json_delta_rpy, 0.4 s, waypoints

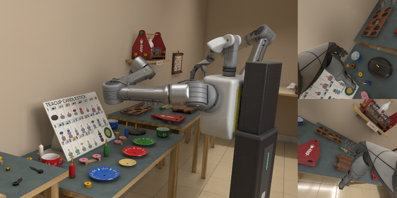R 503 -487 332, 0 0 -100, 100 0 0, 104, tips 9 -10 133, 25 112 135, 7 113 135, -11 113 131. L 661 68 237, 1 9 -100, -98 20 1, 104, tips 9 10 133, 25 -112 135, 7 -113 135, -11 -113 131. Base. Camera -585 1363 570, 63 -76 -19, -76 -65 5

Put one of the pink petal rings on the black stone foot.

{"right": {"position": {"x": -0.2, "y": 0.0, "z": -0.9}, "rotation": {"roll": 0.0, "pitch": -0.1, "yaw": 0.0}}, "left": {"position": {"x": -32.5, "y": 22.6, "z": -24.2}, "rotation": {"roll": 8.3, "pitch": 6.6, "yaw": -24.7}}, "base": {"forward": 0.0, "left": 0.2, "turn_left": 0.0}}
